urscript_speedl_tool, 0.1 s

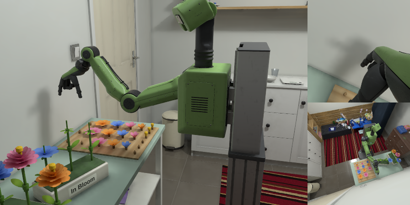R -401 357 1264, -5 99 -9, -94 -2 34, 69, tips 15 -10 124, 15 103 124, 6 44 74, -10 40 66. Base. Camera 643, 0 30 95, 100 1 0

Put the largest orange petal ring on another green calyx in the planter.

speedl(in_tool([-0.167, 0.040, 0.119, 0.06, -0.04, 0.29]), a=5)
rq_move(71)
set_thumb([0.000, 0.000, 0.000])
set_index([0.000, 0.000, 0.000])
set_middle([0.000, 0.000, 0.000])
set_ring([0.000, 0.000, 0.000])
set_base([0.000, 0.000, 0.00])
